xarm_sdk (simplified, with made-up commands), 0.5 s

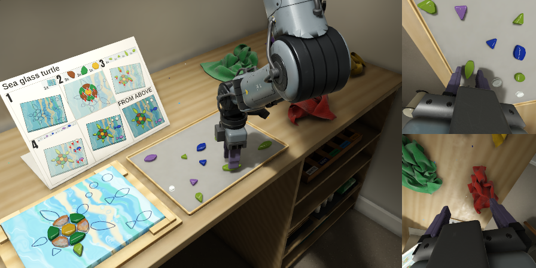R 130 -320 255, 0 0 -100, -94 -34 0, 94. L 72 176 39, 0 0 -100, 76 -66 -1, 36. Base. Camera -329 829 708, 49 -63 -61, -79 -61 -1
right.set_servo_cartesian([129.9, -319.9, 254.6, 180.0, -0.1, -70.0])
right.set_gripper_position(850)
left.set_servo_cartesian([72.4, 175.8, 39.3, -179.7, 0.0, 49.0])
left.set_gripper_position(323)
base.move(0.0, 0.0, 0.0)

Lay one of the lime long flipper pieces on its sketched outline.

right.set_servo_cartesian([129.9, -320.0, 254.6, 180.0, -0.1, -70.0])
left.set_servo_cartesian([72.0, 175.4, 21.1, -179.8, 0.0, 47.9])
base.move(0.1, -0.1, 0.0)
